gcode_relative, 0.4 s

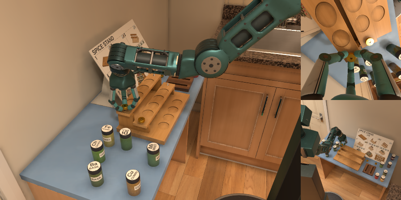R 568 -141 121, 0 0 -100, -16 99 0, 20, tips 0 -17 152, 16 9 151, -17 10 152. Base. Camera 446 626 680, 3 -82 -57, -100 -2 -3

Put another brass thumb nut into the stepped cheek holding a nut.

G91 G1 X-0.1 Y0.0 Z-0.1 A-0.2 B-0.1 C-15.6 S5.0
